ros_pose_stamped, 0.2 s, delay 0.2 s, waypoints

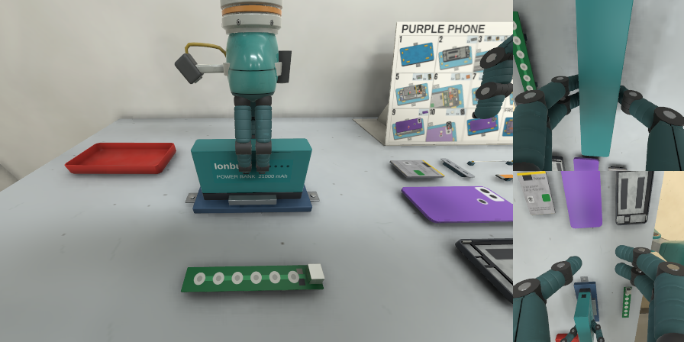R 361 -266 175, 0 2 -100, -100 0 0, 38, tips 0 -28 145, 12 27 146, -12 27 146. L 412 3 92, -5 0 -100, 100 1 -5, 29, tips 0 25 145, 12 -22 146, -12 -22 146. Base. Head 0 38. Camera 192 0 236, 79 0 -62, 0 -100 0
right_pose: {position: {x: 0.3607, y: -0.2662, z: 0.1750}, orientation: {x: -0.708, y: 0.706, z: 0.006, w: 0.006}}
right_gripper: {position: 0.0384}
right_thumb: {thumb_x: 0.0000, thumb_y: -0.0282, thumb_z: 0.1451}
right_index: {index_x: 0.0115, index_y: 0.0272, index_z: 0.1462}
right_middle: {middle_x: -0.0115, middle_y: 0.0273, middle_z: 0.1462}
left_pose: {position: {x: 0.4117, y: 0.0033, z: 0.0924}, orientation: {x: -0.703, y: -0.711, z: 0.019, w: 0.016}}
left_gripper: {position: 0.0294}
left_thumb: {thumb_x: 0.0000, thumb_y: 0.0245, thumb_z: 0.1448}
left_index: {index_x: 0.0115, index_y: -0.0220, index_z: 0.1464}
left_middle: {middle_x: -0.0115, middle_y: -0.0219, middle_z: 0.1463}
base: {forward: 0.0000, left: 0.0000, turn_left: 0.000}
head: {pan: -0.002, tilt: 0.665}

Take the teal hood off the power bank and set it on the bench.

right_pose: {position: {x: 0.3601, y: -0.2663, z: 0.1759}, orientation: {x: -0.708, y: 0.706, z: 0.007, w: 0.006}}
right_gripper: {position: 0.0391}
right_thumb: {thumb_x: 0.0000, thumb_y: -0.0279, thumb_z: 0.1451}
right_index: {index_x: 0.0115, index_y: 0.0276, index_z: 0.1463}
right_middle: {middle_x: -0.0115, middle_y: 0.0276, middle_z: 0.1463}
left_pose: {position: {x: 0.4119, y: 0.0039, z: 0.1131}, orientation: {x: -0.703, y: -0.711, z: 0.018, w: 0.013}}
left_gripper: {position: 0.0144}
left_thumb: {thumb_x: 0.0000, thumb_y: -0.0072, thumb_z: 0.1294}
left_index: {index_x: 0.0115, index_y: 0.0030, index_z: 0.1365}
left_middle: {middle_x: -0.0115, middle_y: 0.0031, middle_z: 0.1364}
base: {forward: -0.0002, left: -0.0001, turn_left: 0.000}
